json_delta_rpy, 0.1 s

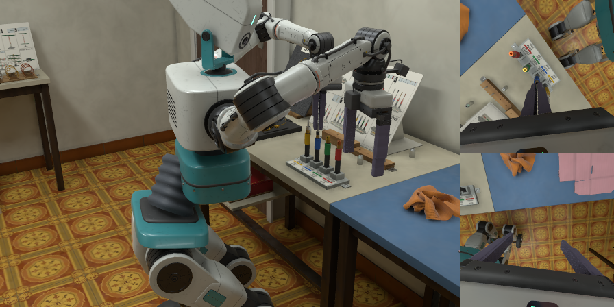R 306 -405 243, 0 0 -100, 0 -100 0, 128. L 400 64 152, 0 0 -100, -96 26 0, 4. Base. Camera -241 -1393 718, 22 90 -39, 97 -24 -2

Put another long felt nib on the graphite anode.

{"left": {"grip": 0.13}}
